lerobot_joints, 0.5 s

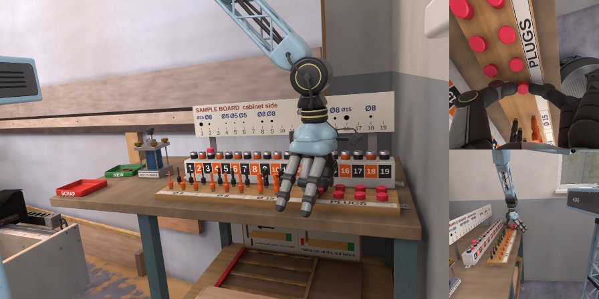R joints 41 69 -35 92 60 39 105, 358 -647 29, 2 -1 -100, -84 55 -3, 18, tips 0 -24 157, 30 122 159, 0 17 159, -30 122 159. Torso joints 677. Base. Camera -398 -556 311, 97 16 -20, 14 -98 -10
{"j1.pos": 41.0, "j2.pos": 68.6, "j3.pos": -35.5, "j4.pos": 91.8, "j5.pos": 60.0, "j6.pos": 39.3, "j7.pos": 105.2, "grip.pos": 12, "thumb_x.pos": 0.0, "thumb_y.pos": -24.0, "thumb_z.pos": 157.1, "index_x.pos": 30.3, "index_y.pos": 121.8, "index_z.pos": 159.4, "middle_x.pos": 0.0, "middle_y.pos": 17.2, "middle_z.pos": 158.6, "ring_x.pos": -30.3, "ring_y.pos": 122.1, "ring_z.pos": 159.4, "t1.pos": 677.0, "forward.pos": 0.0, "left.pos": 0.0, "turn_left.pos": 0.0}

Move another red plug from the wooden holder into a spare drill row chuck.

{"j1.pos": 32.0, "j2.pos": 62.5, "j3.pos": -39.2, "j4.pos": 97.2, "j5.pos": 58.9, "j6.pos": 41.4, "j7.pos": 115.7, "grip.pos": 1, "thumb_x.pos": 0.0, "thumb_y.pos": -8.5, "thumb_z.pos": 149.6, "index_x.pos": 30.3, "index_y.pos": 106.6, "index_z.pos": 169.9, "middle_x.pos": 0.0, "middle_y.pos": -5.2, "middle_z.pos": 146.3, "ring_x.pos": -30.3, "ring_y.pos": 106.8, "ring_z.pos": 170.0, "t1.pos": 677.0, "forward.pos": 0.0, "left.pos": 0.0, "turn_left.pos": 0.0}
